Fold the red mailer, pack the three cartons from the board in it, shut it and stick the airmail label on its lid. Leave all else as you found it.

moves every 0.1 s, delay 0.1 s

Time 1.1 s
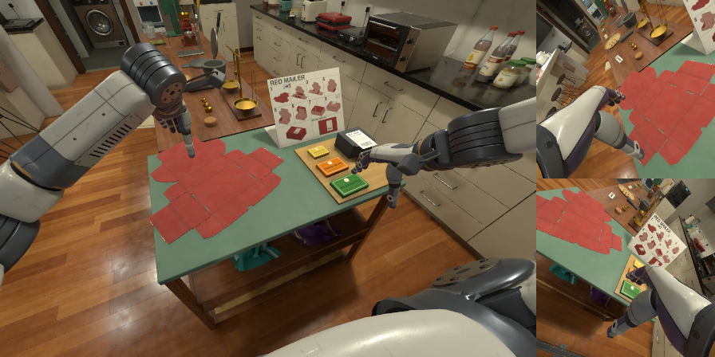C546 R562595336500600500460500591096t515488623i521606624m504606625r487607622l472604602e601486267 L448583364500600500540500409096t515512623i521394624m504394625r487393622l472396602e404564285

hold
B500495500
B500483500
B500468500
B500454500
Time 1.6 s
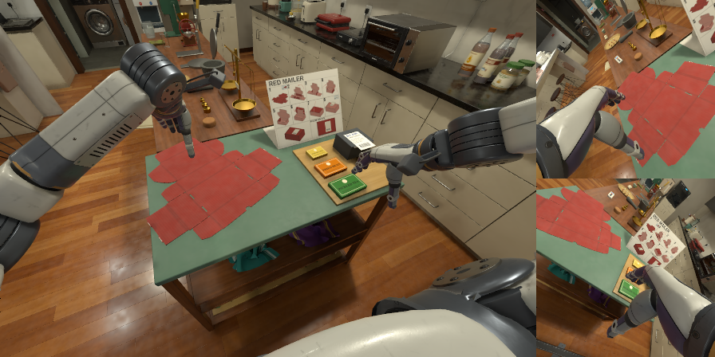C546 R562594336501600500460500591096t515488623i521606624m504606625r487607622l472604602e601486268 L449583365501600500540500409096t515512623i521394624m504394625r487393622l472396602e405564285

B500447500
B500446499
B500452499
B500463500
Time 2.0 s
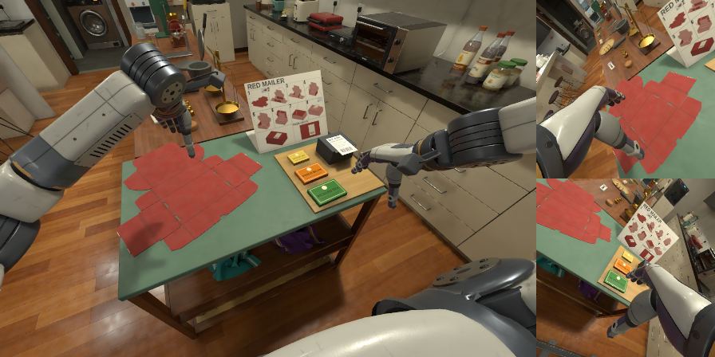C546 R562595336500600500460500591096t515488623i521606624m504606625r487607622l472604602e597486266 L448583364500600500540500408096t515512623i521394624m504394625r487393622l472396602e401564283

B500479501
hold
hold
hold
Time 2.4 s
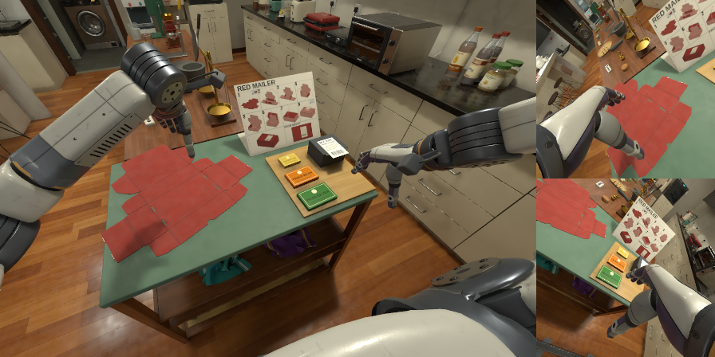C546 R562595336500600500460500591096t515488623i521606624m504606625r487607622l472604602e600486267 L448583364500600500540500409096t515512623i521394624m504394625r487393622l472396602e404564285

hold
hold
hold
hold
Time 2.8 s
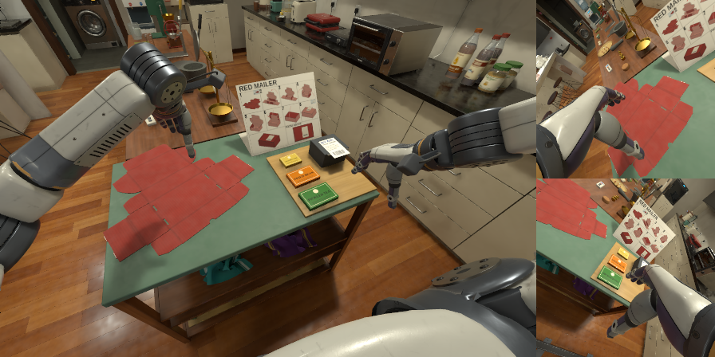C546 R562595336500600500460500591096t515488623i521606624m504606625r487607622l472604602e600486267 L448583364500600500540500409096t515512623i521394624m504394625r487393622l472396602e404564285

hold
hold
Li499500500m500504500
Li498500500m500524497r500516501l500505502
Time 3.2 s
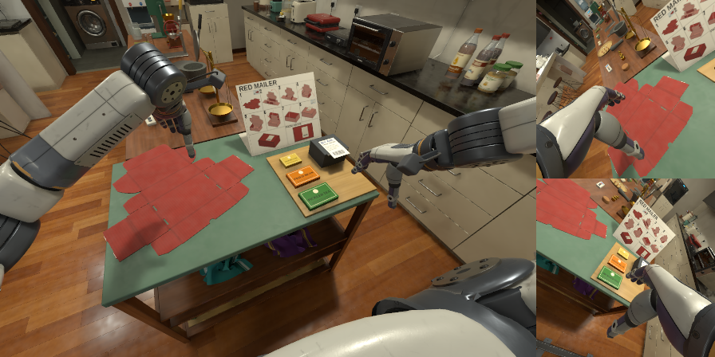C546 R562595336500600500460500591096t515488623i521606624m504606625r487607622l472604602e601486268 L449583364500600500540500409096t515512623i521394624m504394625r487393622l472396602e405564285

Li496500500m501550480r500544493l502529507
Li495500500m502553457r502561465l506557491
Lm502531458r503545448l507557463
Lm501510476r502517459l504530455
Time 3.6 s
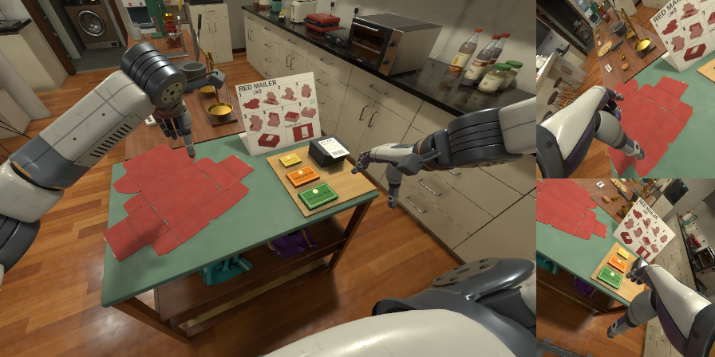C546 R562595336500600500460500591096t515488623i521606624m504606625r487607622l472604602e601486267 L448583364500600500540500409074t515512623i516395624m505452592r489453598l476445601e404564285

Lm500502493r501503483l500506469
Lm500501495r500500498l500498489
Lm500501496r500500496l501499496
Ri499500500m500496500
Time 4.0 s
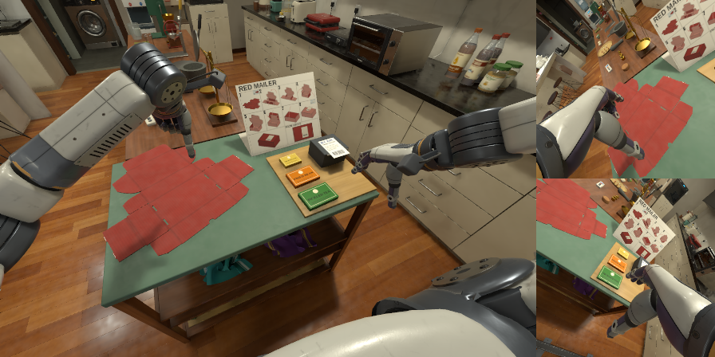C546 R562595336500600500460500591096t515488623i521606624m504606625r487607622l472604602e601486267 L448583364500600500540500409071t515512623i515396624m506456576r490460570l478461561e404564285

Ri497500500m500476497r500484501l500495502 Lr500500498
Ri496500500m501450480r500456492l502471507 Lr500500499
Ri496500500m502447456r502439465l506443491
Ri497500500m502469458r503455448l507443463
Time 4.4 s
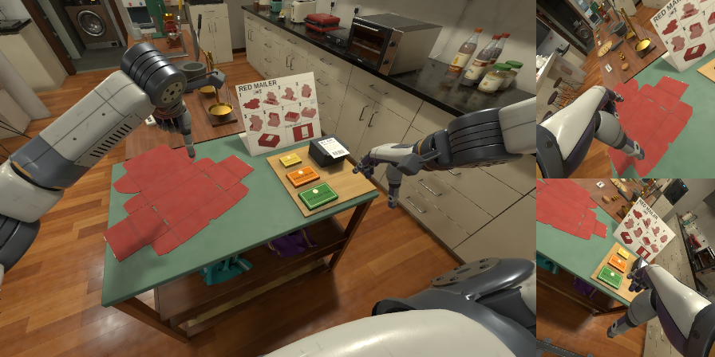C546 R562595336500600500460500591082t515488623i518605624m505564612r487571618l473583609e601486267 L448583364500600500540500409071t515512623i515396624m506457575r490460567l479461560e404564285

Rm501490476l504470455
Rl500494469
Rm500499495l500502489
Rm500499496r500501496l501501496
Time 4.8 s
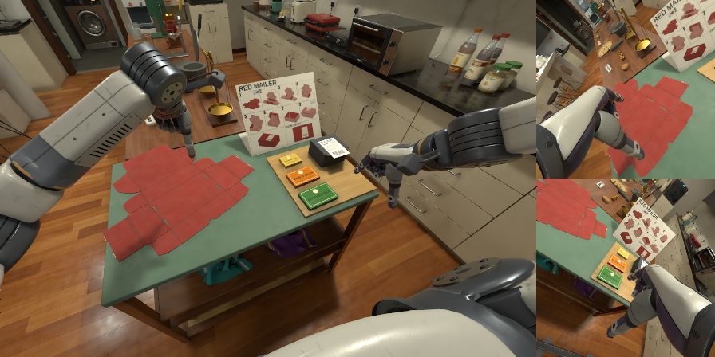C546 R562595336500600500460500591071t515488623i515604624m506544578r490539570l478538562e601486267 L448583364500600500540500409071t515512623i515396624m506457575r490460566l479461560e404564285

R500500501
R501500503501500500500r500500498
R502499507502500500500r500500499
R503499511503499500500
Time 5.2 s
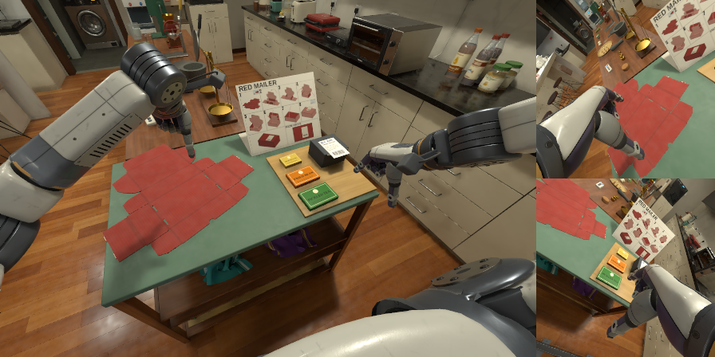C546 R562595337500600501459499591071t515488623i515604624m506543574r490540567l479539560e601486268 L449583364500600500540500409071t515512623i515396624m506457575r490460566l479461560e404564285

R504499515504499500500
R505499519505499500500e519517503
R506499523506499500500e523522503
R507499526506499501500e524525505
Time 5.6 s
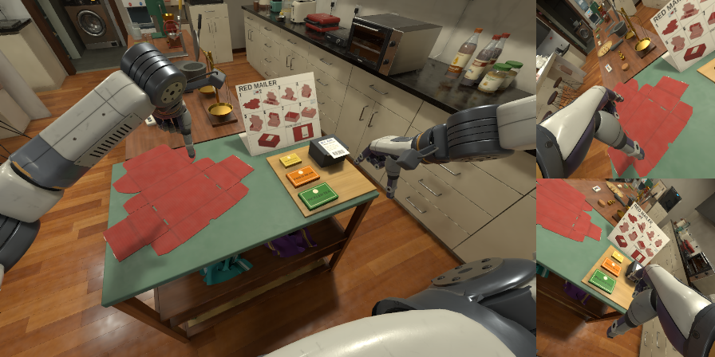C546 R564594344500600507458494591071t515488623i515604624m506543574r490540566l479539560e607491269 L448583364500600500540500409071t515512623i515396624m506457575r490460566l479461560e404564285

R506500528506499501500e524528507
R506501530507499500500e525533509
R506501532507499500500e525537510
R506503534506499500500e524542513
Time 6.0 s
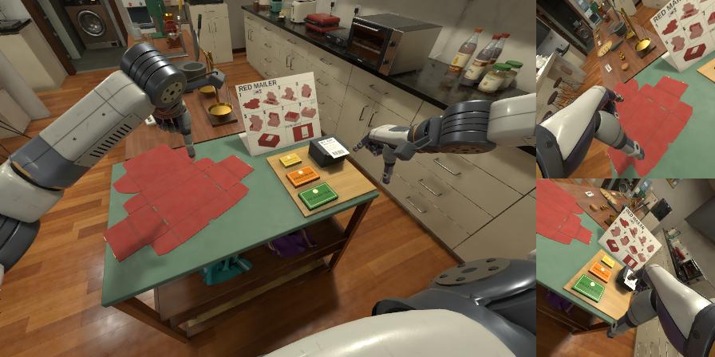C546 R566594357499599516457485589071t515488623i515604624m506543574r490540566l479539560e616502272 L448583364500600500540500409071t515512623i515396624m506457575r490460566l479461560e404564285

R504505535506499500500e522545515
R502507536506499499500e519549518
R499509536505498499500e515551521
R495511536503498500500e511552523
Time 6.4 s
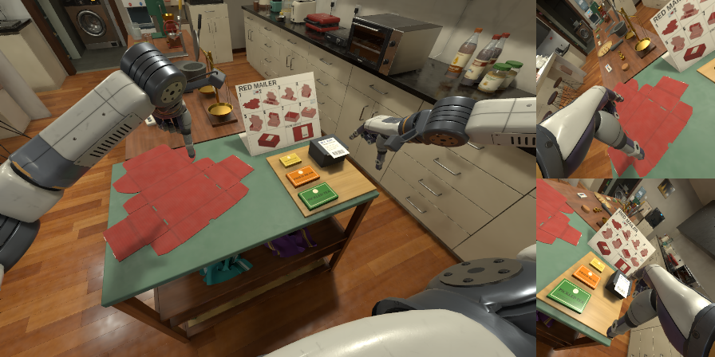C546 R568597372499597524455478587071t515488623i515604624m506543574r490540566l479539560e625520279 L448583364500600500540500409071t515512623i515396624m506457575r490460566l479461560e404564285

R491512535502497500500e505553526
R485514534501496500500e499552529
R480515532501494499500e493551532
R474515530500493499500e487550532
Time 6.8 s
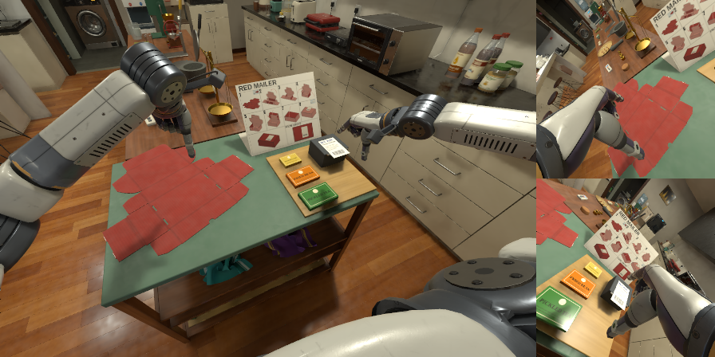C546 R563602387497597526450476584071t515488623i515604624m506543574r490540566l479539560e628543290 L448583364500600500540500409071t515512623i515396624m506457575r490460566l479461560e404564285

R468515528499492500500e482548533
R463514525498491500500e476543534
R457512522499489500500e471539534
R452510519499487500500e467534533
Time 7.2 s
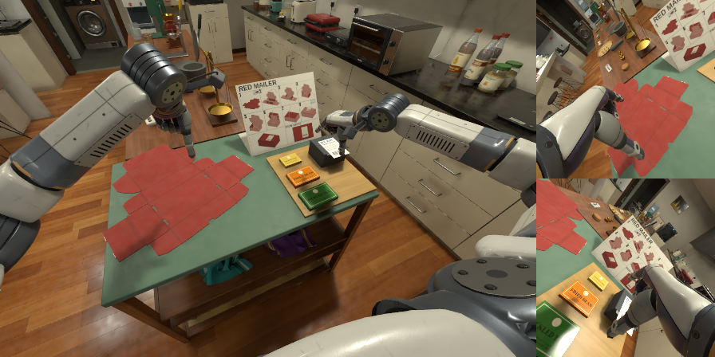C546 R548609399494597523440478577071t515488623i515604624m506543574r490540566l479539560e620564304 L448583364500600500540500409071t515512623i515396624m506457575r490460566l479461560e404564285

R448508515498486500500
R445506511498485500500
R445503508499485500500
R445500504500485500500
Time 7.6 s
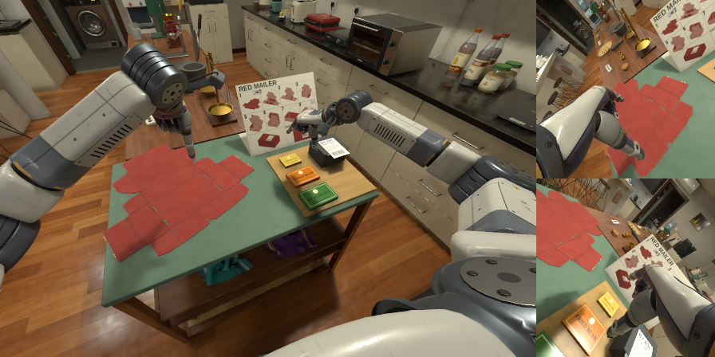C546 R526612404490598518424480563071t515488623i515604624m506543574r490540566l479539560e605577318 L448583364500600500540500409071t515512623i515396624m506457575r490460566l479461560e404564285

R446498501500485500500
R448496498500485500500e460512520
R451495496500485501500
R454494494501486501500
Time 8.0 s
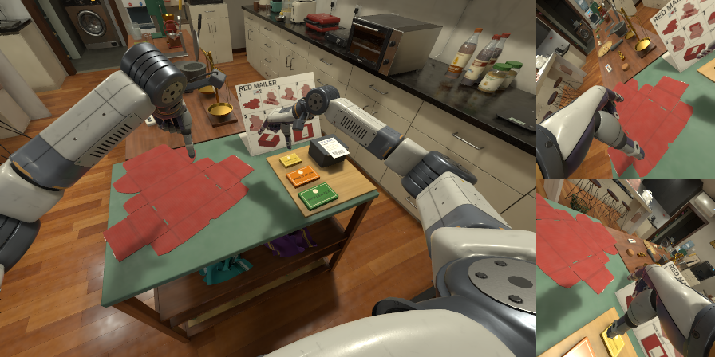C546 R503611404486598515412481544071t515488623i515604624m506543574r490540566l479539560e587582328 L448583364500600500540500409071t515512623i515396624m506457575r490460566l479461560e404564285

R460493493501487500500
R464493492501488500500
R470493493501490501500
R476495494500492501500
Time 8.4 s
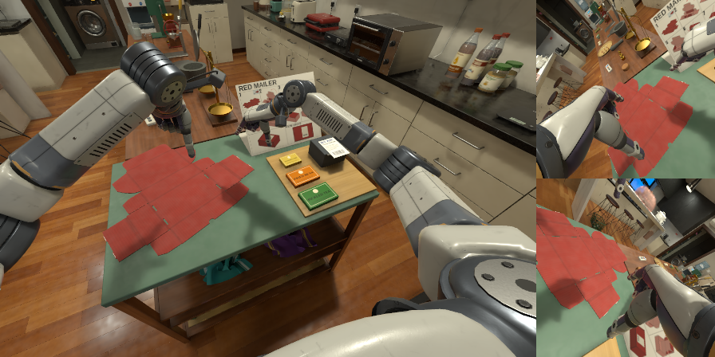C546 R486608401483598513406480526071t515488623i515604624m506543574r490540566l479539560e574583334 L448583364500600500540500409071t515512623i515396624m506457575r490460566l479461560e404564285

R482496496500495500500
R488498497500497500500
R495499498
R499499499
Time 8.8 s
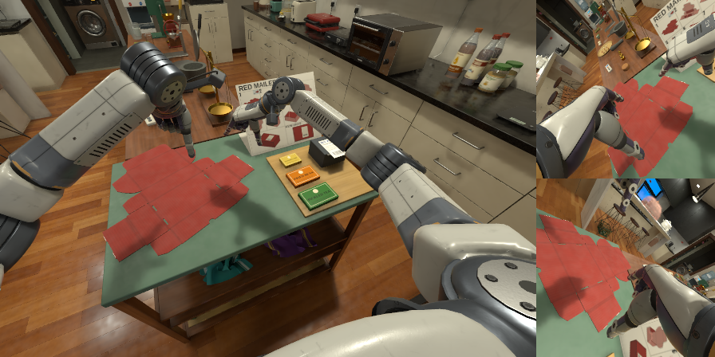C546 R479607400482598512404480519071t515488623i515604624m506543574r490540566l479539560e567583335 L449583364500600500540500409071t515512623i515396624m506457575r490460566l479461560e404564285

hold
R500500500500499500500
hold
R500501500 L500501500
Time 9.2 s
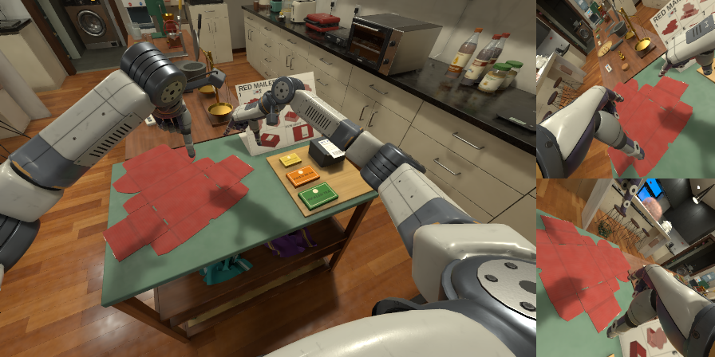C546 R479606399481597512404479519071t515488623i515604624m506543574r490540566l479539560e567583336 L448583364500600500540500409071t515512623i515396624m506457575r490460566l479461560e404564285

R500506500e499509499 L500506500e500505500
R500513500e499516499 L500513500e500513500
R500520500e499521499 L500519500e500520500
R500524501e500522499 L500524501e500523499
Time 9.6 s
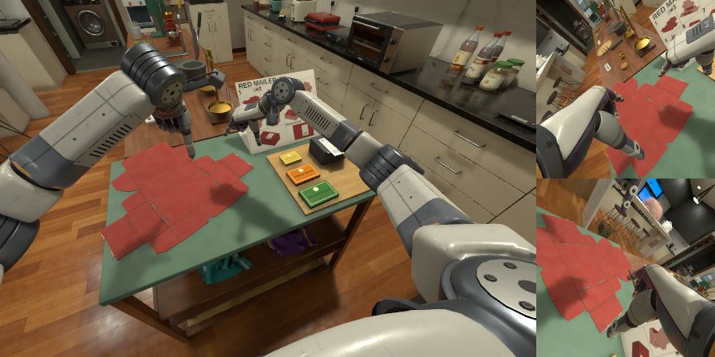C546 R479607399481597512404479519071t515488623i515604624m506543574r490540566l479539560e566583336 L448583365500600500540500409071t515512623i515396624m506457575r490460566l479461560e404563285

R500527500e500524499 L500527500e500524499
R500525500e500523499 L500524500e499523499
R500522500e500522500 L500522500e500522500
R500520500e501521500 L500520500e500521500
